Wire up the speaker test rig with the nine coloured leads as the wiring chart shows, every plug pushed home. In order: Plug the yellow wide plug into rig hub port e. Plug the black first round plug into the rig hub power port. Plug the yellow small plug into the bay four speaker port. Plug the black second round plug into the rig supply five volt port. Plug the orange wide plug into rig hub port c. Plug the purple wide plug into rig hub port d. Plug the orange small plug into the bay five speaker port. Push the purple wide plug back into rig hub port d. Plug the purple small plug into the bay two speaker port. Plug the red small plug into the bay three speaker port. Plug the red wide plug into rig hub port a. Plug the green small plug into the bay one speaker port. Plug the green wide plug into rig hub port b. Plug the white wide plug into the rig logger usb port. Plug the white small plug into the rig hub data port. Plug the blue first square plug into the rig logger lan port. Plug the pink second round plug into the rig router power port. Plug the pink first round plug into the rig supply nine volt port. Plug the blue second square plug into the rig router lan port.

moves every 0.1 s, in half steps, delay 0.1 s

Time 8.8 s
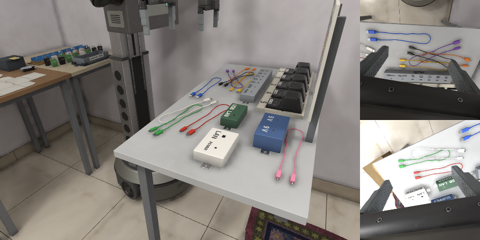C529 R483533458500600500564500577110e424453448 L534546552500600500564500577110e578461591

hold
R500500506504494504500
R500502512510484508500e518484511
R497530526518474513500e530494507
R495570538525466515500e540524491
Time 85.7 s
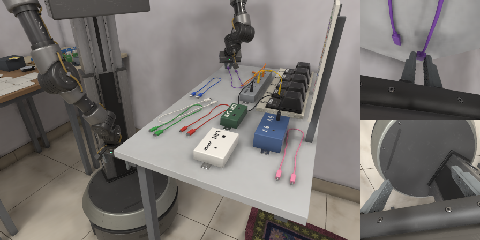C529 R418687478495598520406489533110e395564446 L567602584506576565400503506015e567500567

L516438443454466486500
L525448425451466484500
L531460411451468482500
L533468405451470480500
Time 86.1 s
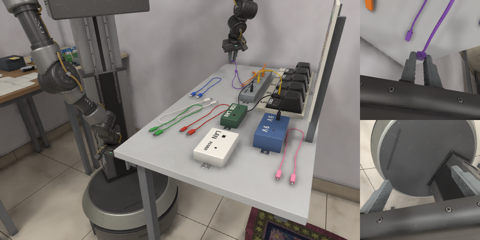C529 R418687478495598520406489533110e395564446 L570591573503591541402512482015e565479577

L533474403451472476500
L531478405449476474500
L529484409449478470500
L529486417451478468500
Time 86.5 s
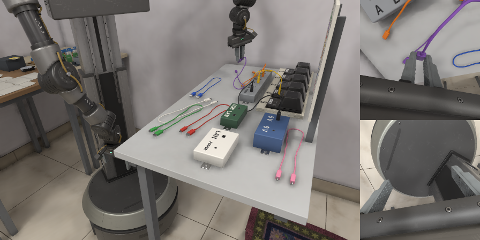C529 R418687478495598520406489533110e395564446 L577586552517598508411518459015e562467583

L529490423451476470500
L528494431451474472500
L528498439453472472500
L530502447455468474500
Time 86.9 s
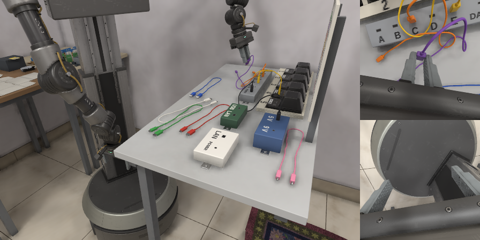C529 R418687478495598520406489533110e395564446 L583585539536592482423518438015e560466585

L532508453455466476500
L533516459455466476500
L537522467457468478500
L539528473461472481500
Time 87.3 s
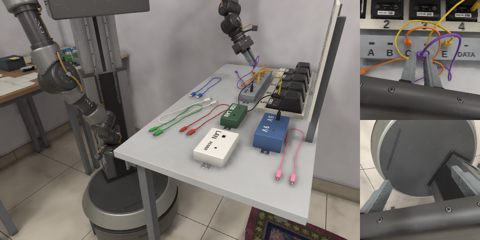C529 R418687478495598520406489533110e395564446 L589587530554577468442507419015e563476581

L537532479472480487500
L531532483486488492500
L518522491494494496500
hold
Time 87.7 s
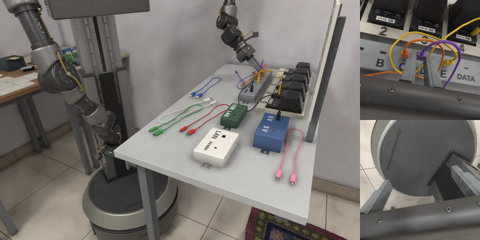C529 R418687478495598520406489533110e395564446 L595593527562569464450500414015e565485578

hold
hold
hold
hold
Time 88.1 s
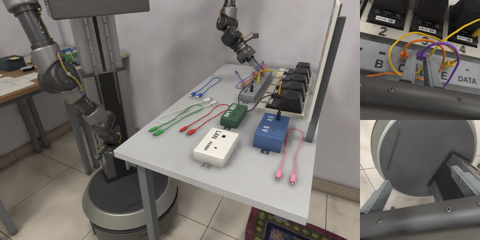C529 R418687478495598520406489533110e395564446 L596593527563569464450500413015e565487577

hold
L500504500
L500510500
L498514500
L498512498
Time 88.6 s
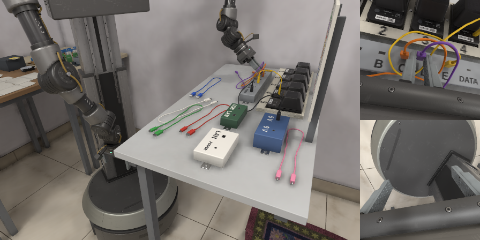C529 R418687478495598520406489533110e395564446 L596595527563569464450500413015e565489576

L498508496
L496502492
L494500490
L494500488
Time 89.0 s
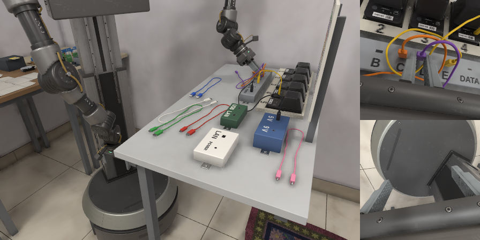C529 R418687478495598520406489533110e395564446 L595596526563569464450500413015e565490576

L494500488
L494500488
L494498488
L494498488
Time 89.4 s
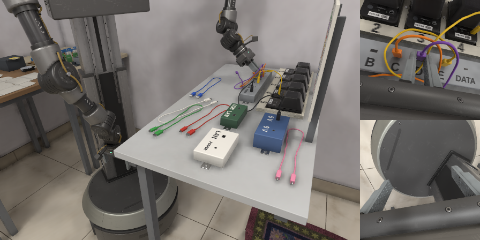C529 R418687478495598520406489533110e395564446 L594596524563569464450500413015e565491575

L494500488
L494500490
L498500498
L502500506
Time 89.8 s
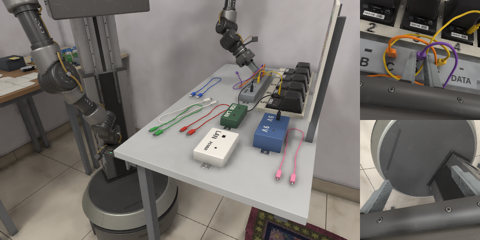C529 R418687478495598520406489533110e395564446 L593596522563569464450500413015e565491575

L504500510
hold
hold
L500504500
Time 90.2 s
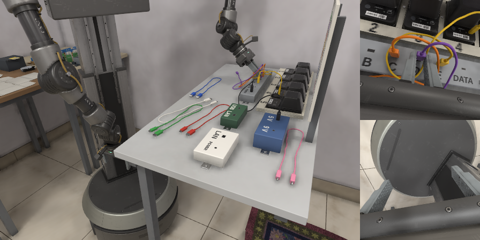C529 R418687478495598520406489533110e395564446 L594596523563569464450500413015e565491575

L500510500
L500512500
L500514500
L500516500
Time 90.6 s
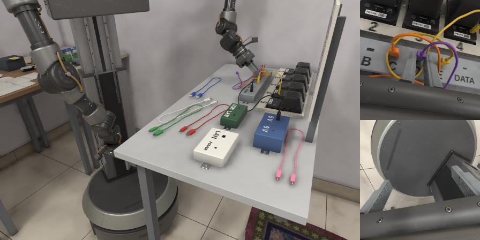C529 R418687478495598520406489533110e395564446 L594597523563568464450500413015e565492574

L500518500
L500520500
L500524500
L500524500
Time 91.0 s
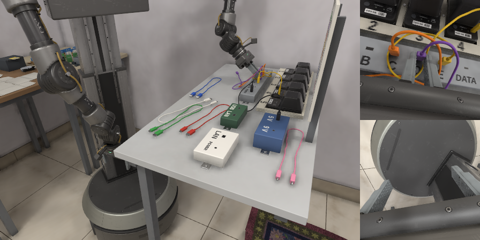C529 R418687478495598520406489533110e395564446 L594599523564568464450500413015e565494574

L502502500500500502500
L502502500502500502500
hold
hold
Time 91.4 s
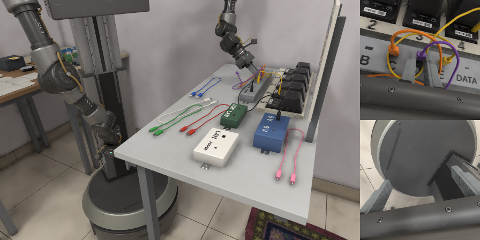C529 R418687478495598520406489533110e395564446 L594599523563568464450500413015e565494574

hold
hold
L500500500502500502500
hold
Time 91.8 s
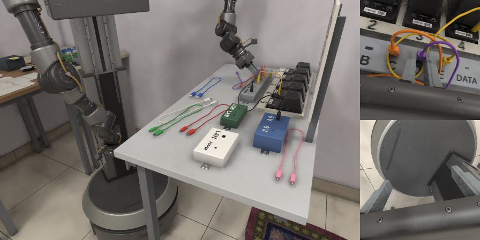C529 R418687478495598520406489533110e395564446 L594599523563569464450500413015e565493574

L500498500
hold
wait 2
L500490500
L500482500
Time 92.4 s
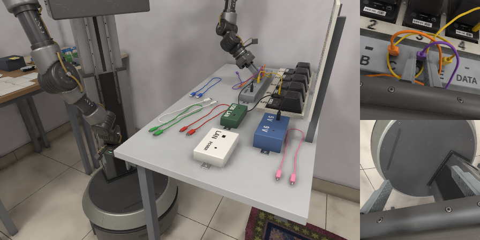C529 R418687478495598520406489533110e395564446 L594599523562570464450500413015e565493574

L500472500
L498462500
L488448504498498502500
L478442507500496508500
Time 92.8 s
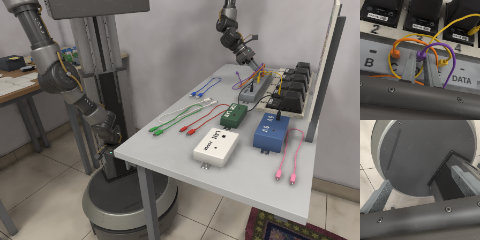C529 R418687478495598520406489533110e395564446 L593593523563569465451500413015e565489576

L466436507499492518500
L454438504499488528500
L444442500499484536500
L438452496501482540500
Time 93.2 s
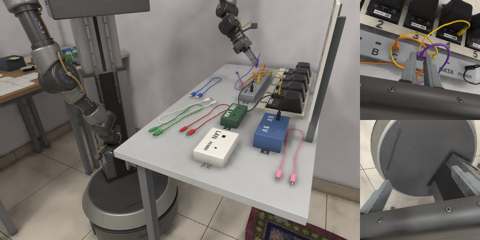C529 R418687478495598520406489533110e395564446 L585580524553579468458492409015e562471583

L438460488501482540500
L441466484501480542500
L441470478503480542500
L441472472503480542500
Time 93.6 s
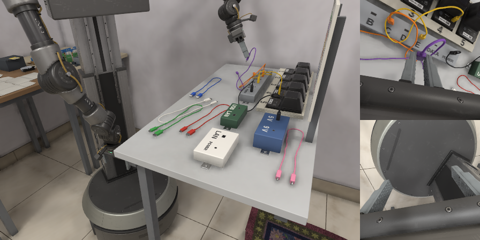C529 R418687478495598520406489533110e395564446 L573572521534590474474482405015e560464585

L439474466503480542500
L437474460501480542500
L436474454501480540500
L434474450501480540500
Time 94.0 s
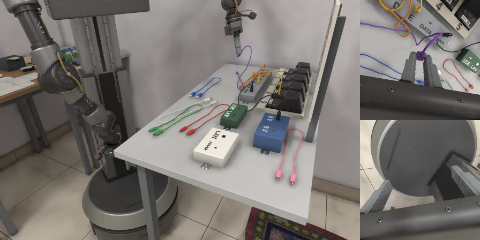C529 R418687478495598520406489533110e395564446 L561567514512596476492477403015e562467582

L434472446503480540500
L434470442503482540500
L432470438501482540500
L432470438501484538500
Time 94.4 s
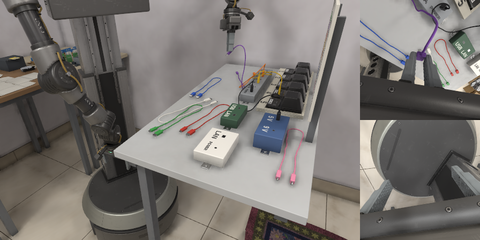C529 R418687478495598520406489533110e395564446 L550562504492597477508478403015e566473577

L434468438501484536500
L436466438501484532500
L438466436499484530500
L438466436499486530500e516530449
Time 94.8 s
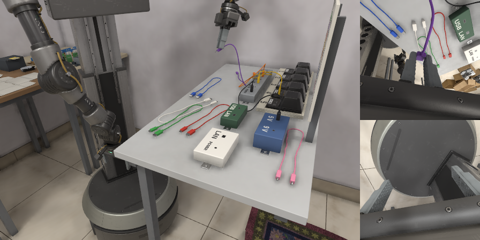C529 R418687478495598520406489533110e395564446 L538556492472593476524482405015e569482569

L440464436499488528500e514532446
L442464436499488526500e512532444
L442464436499490524500e512530438
L442464434499490522500
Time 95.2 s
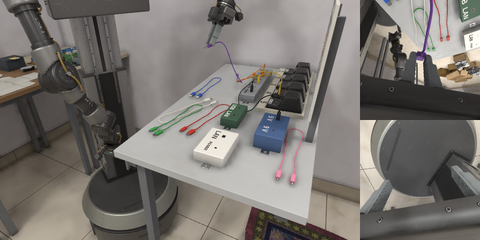C529 R418687478495598520406489533110e395564446 L525548478457586472536488408015e573490556

L444462434499490520500
L444462434499490520500
L446464434499492518500
L446464434499494516500
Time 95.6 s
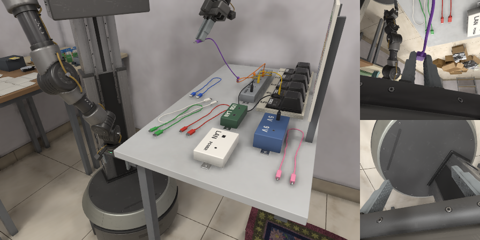C529 R418687478495598520406489533110e395565445 L514541465448579469543493410015e574495542

L448464434500494514500
L448464434500494512500
L450466434500494510500
L448466434500496508500
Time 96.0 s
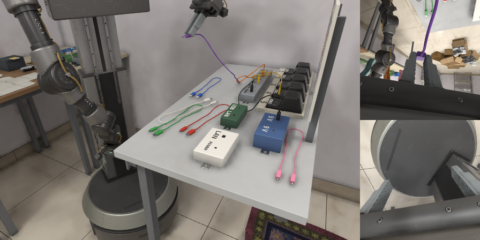C529 R418687478495598520406489533110e395565446 L506535454443575467547496412015e574498530

L448466432500496508500e491492418
L450466432500496508500e489482420
L452468432
L452468432500498504500
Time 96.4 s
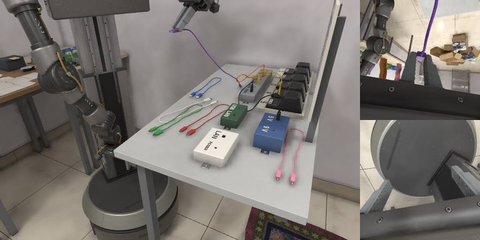C529 R418687478495598520406489533110e395564446 L495528439440572465549499413015e571497509

L452468432
L454470434500498502500e475476421
L460476443e480466437
L470480455e486472455
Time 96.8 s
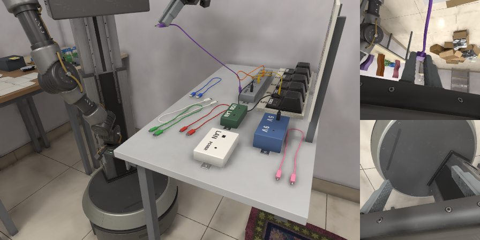C529 R418687478495598520406489533110e395564446 L486522426439571465550500413015e567492493

L483488475
L494494492
L500498500
hold
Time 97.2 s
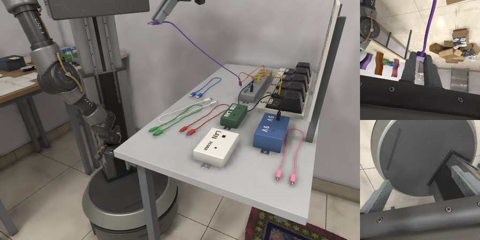C529 R418687478495598520406489533110e395565446 L484521422439571465550500413015e565491489

hold
hold
hold
hold
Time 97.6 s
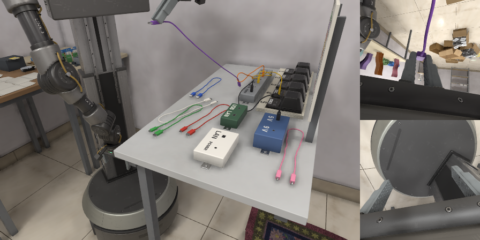C529 R418687478495598520406489533110e395565446 L484520422439571465550500413015e565491489

hold
hold
hold
hold
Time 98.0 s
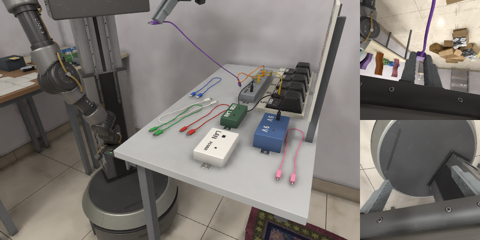C529 R418687478495598520406489533110e395565446 L484520423439571465550500413015e565491489

hold
hold
hold
L480522513500504500500
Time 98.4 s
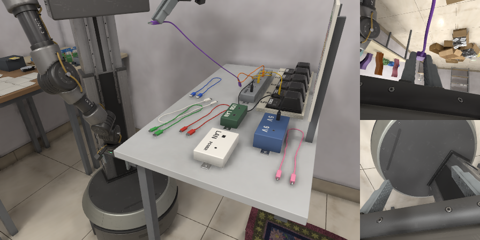C529 R418687478495598520406489533110e395565446 L484520423439571465550500413015e565491489

L459546529498508498500
L448568548498512496500
L450574560498514494500
L463578575500518494500
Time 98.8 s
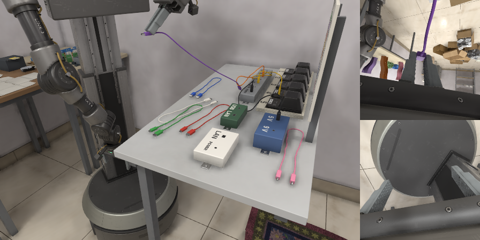C529 R418687478495598520406489533110e395565446 L477530429439572467545498411015e564496489

L481578583498522492500
L505576592498524490500
L523568595498526488500
L541560598499528486500
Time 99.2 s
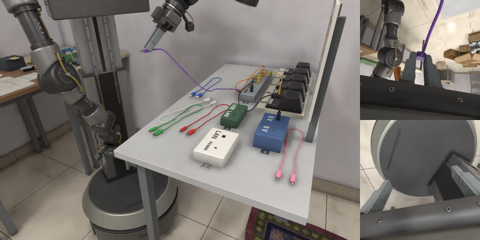C529 R418687478495598520406489533110e395565446 L474545445439575475531495405015e564506495

L551552596499528484500
L561548594497528484500
L567544592497530484500
L571540591499530484500
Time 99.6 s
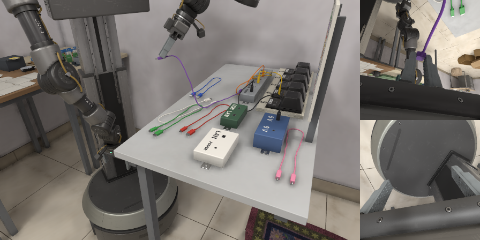C529 R418687478495598520406489533110e395565446 L486556466444582486509490401015e570507515

L573538591499532482500e521470581
L575536589499532482500e521454579
L575532589497534482500e517454579
L577532589497536484500
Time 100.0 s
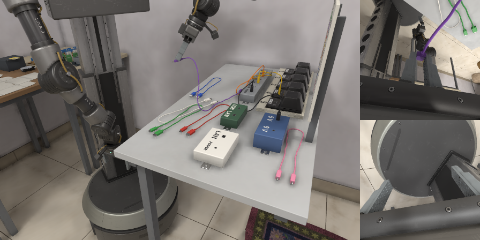C529 R418687478495598520406489533110e395564446 L500563484452588496486488402015e574500531

L577532589499538484500e505468572
L579530587501538484500e504462566
L579530587501538484500e500466564
L579530589501540484500e496474564
